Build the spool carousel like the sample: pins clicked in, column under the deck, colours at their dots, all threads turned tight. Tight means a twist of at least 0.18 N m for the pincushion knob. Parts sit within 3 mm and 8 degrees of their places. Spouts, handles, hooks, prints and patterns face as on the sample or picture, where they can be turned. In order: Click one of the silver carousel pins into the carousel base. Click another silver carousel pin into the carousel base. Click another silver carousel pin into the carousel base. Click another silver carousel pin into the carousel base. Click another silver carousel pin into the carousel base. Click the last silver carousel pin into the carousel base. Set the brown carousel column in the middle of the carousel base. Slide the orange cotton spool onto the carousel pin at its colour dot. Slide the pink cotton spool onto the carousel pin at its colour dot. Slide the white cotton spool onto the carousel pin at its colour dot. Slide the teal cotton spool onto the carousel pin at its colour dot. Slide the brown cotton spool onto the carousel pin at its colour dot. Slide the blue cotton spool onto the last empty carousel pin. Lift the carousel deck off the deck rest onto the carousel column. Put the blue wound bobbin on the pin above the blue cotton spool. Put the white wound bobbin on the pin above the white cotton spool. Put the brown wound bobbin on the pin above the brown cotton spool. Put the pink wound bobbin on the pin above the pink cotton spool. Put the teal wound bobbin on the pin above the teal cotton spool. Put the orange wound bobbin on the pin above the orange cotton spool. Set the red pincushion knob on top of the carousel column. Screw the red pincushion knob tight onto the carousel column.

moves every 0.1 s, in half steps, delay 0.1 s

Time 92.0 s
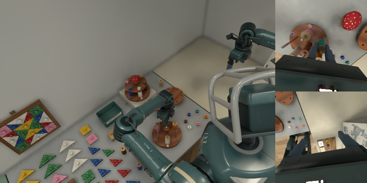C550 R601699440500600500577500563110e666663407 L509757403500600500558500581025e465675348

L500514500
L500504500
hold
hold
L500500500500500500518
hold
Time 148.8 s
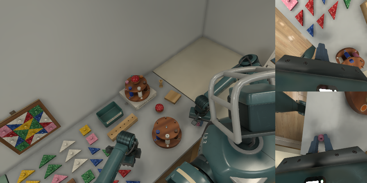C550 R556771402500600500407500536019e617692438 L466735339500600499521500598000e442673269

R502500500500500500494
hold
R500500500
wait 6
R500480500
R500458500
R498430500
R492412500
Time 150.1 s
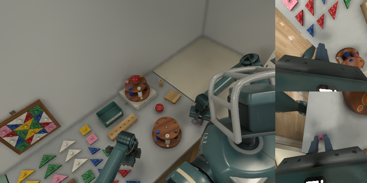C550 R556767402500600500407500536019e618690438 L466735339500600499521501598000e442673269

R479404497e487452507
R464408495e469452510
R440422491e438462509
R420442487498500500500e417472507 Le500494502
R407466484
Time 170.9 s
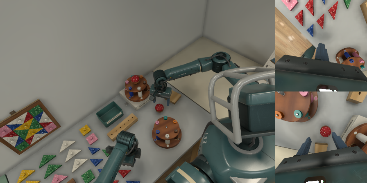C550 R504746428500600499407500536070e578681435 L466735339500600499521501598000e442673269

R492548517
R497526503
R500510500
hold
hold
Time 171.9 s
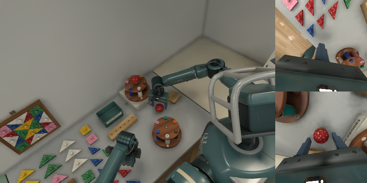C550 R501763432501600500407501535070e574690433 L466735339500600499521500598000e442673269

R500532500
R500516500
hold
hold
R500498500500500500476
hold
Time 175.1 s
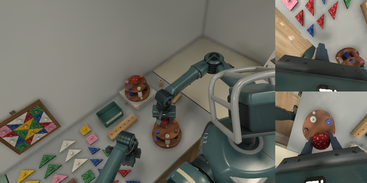C550 R507738388500600501401500512051e568677431 L466735339500600499521500598000e442672269

R503510481
hold
hold
hold
R503504512
R506508523
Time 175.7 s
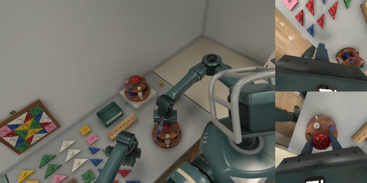C550 R507740384500600501401500510051e566678429 L466735339500600499521501598000e442672269

R507510529
R506510525
R506506515
hold
hold
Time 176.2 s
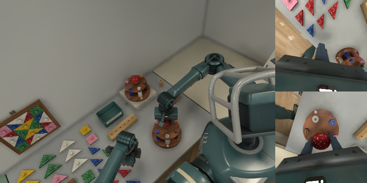C550 R509742390500600501401500510051e570679431 L466735339500600499521500598000e442672269

hold
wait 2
R498504500
R498508500
R500510500
R500510498
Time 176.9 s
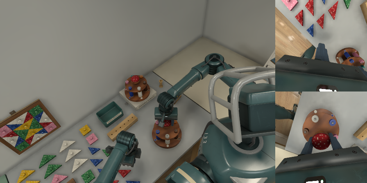C550 R509743390500600501401500510051e570680431 L466735339500600499521500598000e442672269

R500512498
R500500500
hold
hold
hold
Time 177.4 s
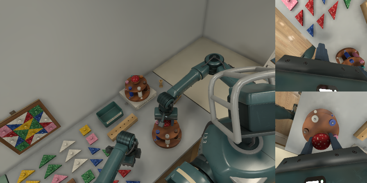C550 R509743390500600501401500510051e570680431 L466735339500600499521501598000e442672269

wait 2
R501500498
hold
R500504498
R500506500
R500508500
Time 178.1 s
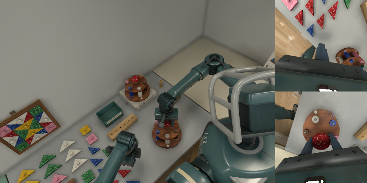C550 R509744389500600501401500510051e570680431 L466735339500600499521500598000e442672269

R500510500
R500510500
R500508500
R500506500
R500504500
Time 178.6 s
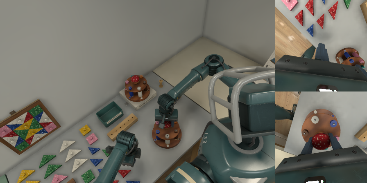C550 R509746389500600501401500510051e570681431 L466735339500600499521500598000e442672269

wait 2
R500504500500500500510
R500504500500494500500
R500502500500466500500
R500498500500436500500
R500498500500412500500
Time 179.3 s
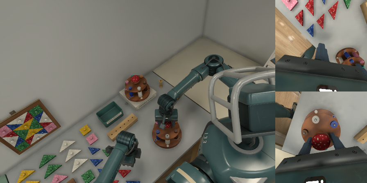C550 R509746389500600501400500500061e570681431 L466735339500600499521501598000e442672269

R500500500500398500500
R500500500500394500500
R500500500500392500500
R500500500500392500500
R500500500500392500500
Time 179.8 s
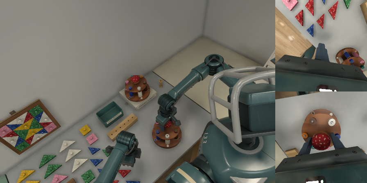C550 R509746389499600500437500422061e570681431 L466735339500600499521500598000e442672269

R500500500500392500500
R500500500500392500500
R500500500500394500500
R500500500500392500500
R500500500500392500500
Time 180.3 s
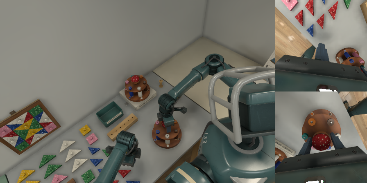C550 R509746389499600500530500405061e570681432 L466735339500600499521500598000e442672269

R500500500500392500500
R500500500500392500500e496490499
R500500500500392500500
R500500500500392500500
R500500500500392500500
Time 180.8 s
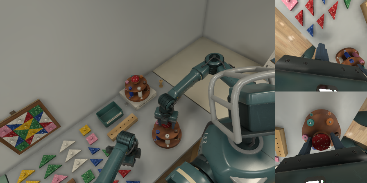C550 R509746389500600499596500473061e570679432 L466735339500600499521501598000e442673269

R500500500500392500500
R500500500500392500500
R500500500502392500500
R500500500502394500500
R500500500500404498500
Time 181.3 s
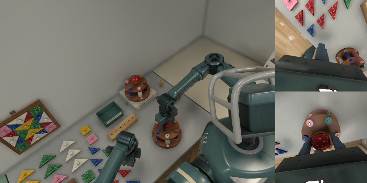C550 R509746389500600500575500566061e570679431 L466735339500600499521500598000e442672269

R500500500500418498500
R500500500500452500500
R500500500500482500500
hold
R500500500500500500485
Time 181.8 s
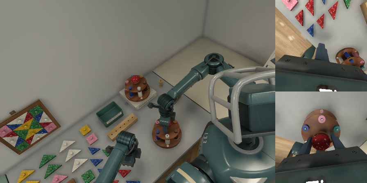C550 R509746389501600500527500596061e569679431 L466735339500600499521500598000e442672269

hold
hold
hold
hold
R500500500500500500493
R500500500500500500504
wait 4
R500500500500518500500
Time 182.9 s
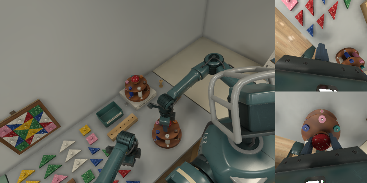C550 R509746389501600500527500596051e569679431 L466735339500600499521500598000e442672269

R500502500500550500500
R500504500500578500500
R500504500500590500500
R500504500500594500500
R500504500500596500500
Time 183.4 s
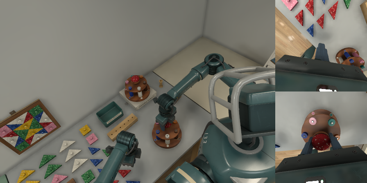C550 R509746389501600499575500566051e570680431 L466735339500600500521500598000e442672269

R500504500500596500500
R500504500500596500500
R500504500500596500500
R500504500500596500500
R500502500500596500500
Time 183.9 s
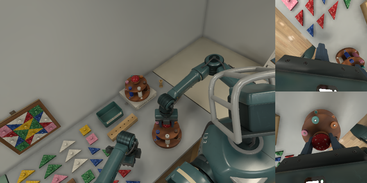C550 R509746389500600499599500484051e570681432 L466735339500600499521500598000e442672269

R500502500500596500500
R500504500500596500500
R500504500500596500500
R500502500500596500500
R500504500500596500500
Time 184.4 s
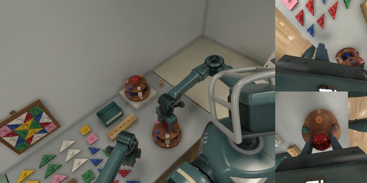C550 R509746389500600499551500414051e570682432 L466735339500600500521500598000e442672269

R500504500500596500500
R500502500500596500500
R500502500500596500500
R500504500500596500500
R500504500500590500500
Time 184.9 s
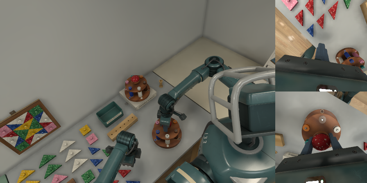C550 R509746389499600500475500403051e571684432 L466735339500600499521500598000e442673269

R500502500500568500500
R500502502500544500500
R500502502500534500500
R500502502500532500500
R500504502500532500500
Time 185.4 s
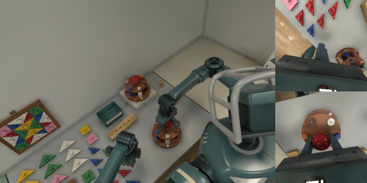C550 R509746389499600500424500435051e571685432 L466735339500600500521500598000e442672269

R500504502500532500500
R500502502500538500500
R500502502500562500500
R500504502500584500500
R500504502500594500500
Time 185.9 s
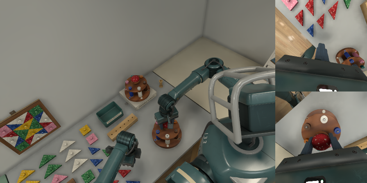C550 R509746389500600500404500473051e571686431 L466735339500600500521500598000e442672269

R500502502500596500500
R500502502500594500500
R500502502500588500500
R500504502500562500500
R500504502500530500500
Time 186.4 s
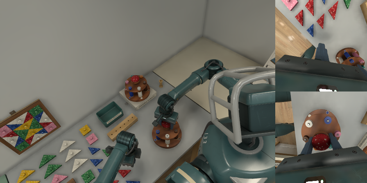C550 R509746389500600500415500552051e571689431 L466735339500600500521500598000e442672269

hold
hold
R500502502500498500510
R500502502500494500500
R500500500500466500500
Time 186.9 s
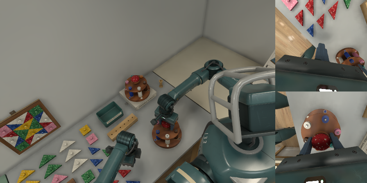C550 R509747389500600500418500557061e571689431 L466735339500600499521501598000e442673269

R500498498500434500500
R500498498500408500500
R500500500500396500500
R500500500500392500500
R500500500500392500500
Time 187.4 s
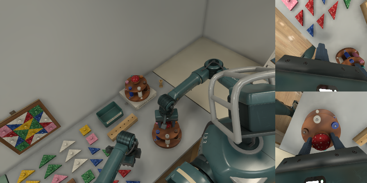C550 R509746389500600501401500490061e571688431 L466735339500600499521500598000e442672269

R500500500500390500500
R500500500500390500500
R500500500500390500500
R500500500500390500500
R500500500500390500500
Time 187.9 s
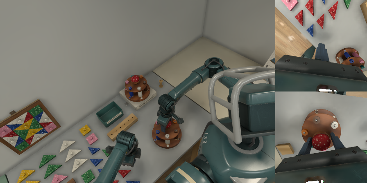C550 R509746389499600500456500410061e571686431 L466735339500600499521500598000e442672269

R500500500500390500500
R500500500500390500500
R498500500500392500500
R500500500500390500500
R500500500500390500500e498484500
